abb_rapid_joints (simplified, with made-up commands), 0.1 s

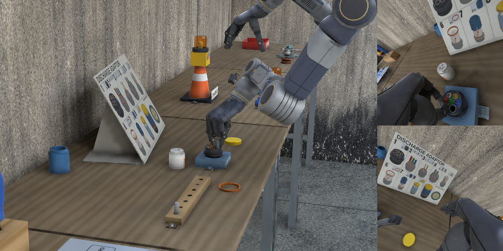R joints 43 66 -66 112 43 -98 49, 494 -164 1190, 0 0 -100, 100 0 0, 96, tips 15 -12 123, 21 106 124, 4 106 125, -13 107 122, -28 104 102. L joints -1 35 -62 72 -6 -100 104, 491 45 934, 2 1 -100, -64 -76 -2, 0, tips 15 -37 124, 16 -58 125, 7 -45 62, -10 -43 56, -22 -42 51. Torso joints 751. Base. Camera -190 1706 1494, 41 -87 -27, -90 -43 1
T_ROB_R: MoveAbsJ [43.3,66.4,-65.6,112.4,43.1,-98.0,49.1], v10, fine, tool0;
T_ROB_R: g_MoveTo 96.0;
T_ROB_R: Set_thumb [14.9,-12.0,123.1];
T_ROB_R: Set_index [21.1,105.6,124.2];
T_ROB_R: Set_middle [3.9,106.3,125.3];
T_ROB_R: Set_ring [-12.6,106.7,121.6];
T_ROB_R: Set_little [-28.2,104.3,102.2];
T_ROB_L: MoveAbsJ [-0.6,35.3,-61.6,71.8,-6.4,-100.1,103.9], v10, fine, tool0;
T_ROB_L: g_MoveTo 0.0;
T_ROB_L: Set_thumb [15.3,-37.1,124.3];
T_ROB_L: Set_index [16.1,-58.0,125.3];
T_ROB_L: Set_middle [6.8,-44.7,62.5];
T_ROB_L: Set_ring [-10.1,-43.3,55.7];
T_ROB_L: Set_little [-21.8,-41.7,51.1];
Set_torso [751.2];
Set_base [0.0,0.0,0.0];

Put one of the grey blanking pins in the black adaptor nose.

T_ROB_L: g_MoveTo 0.4;
T_ROB_L: Set_thumb [14.3,-37.1,124.3];
T_ROB_L: Set_index [16.1,-57.0,125.3];
T_ROB_L: Set_middle [6.8,-44.9,63.2];
T_ROB_L: Set_ring [-10.4,-42.8,55.8];
T_ROB_L: Set_little [-21.1,-40.8,51.9];
Set_base [-0.1,0.0,0.0];
